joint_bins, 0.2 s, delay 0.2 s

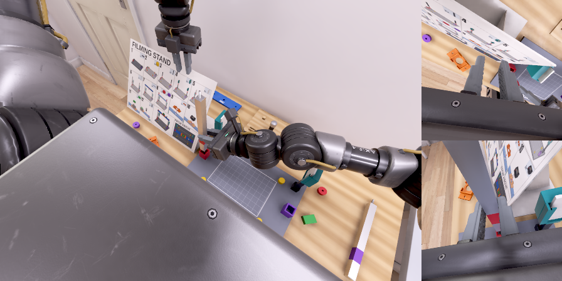R joints 73 0 -102 109 -20 -27 -97, 340 237 157, 1 86 -51, 100 -2 -1, 19. L joints 133 54 -126 120 -78 20 -13, 437 389 278, 1 0 -100, 29 -96 0, 22. Torso joints 713. Base. Camera 105 40 633, 41 30 -86, 59 -81 0

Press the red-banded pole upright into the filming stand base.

127 129 128 128 129 128 127 0 128 128 128 128 128 128 128 50 128 128 128 128
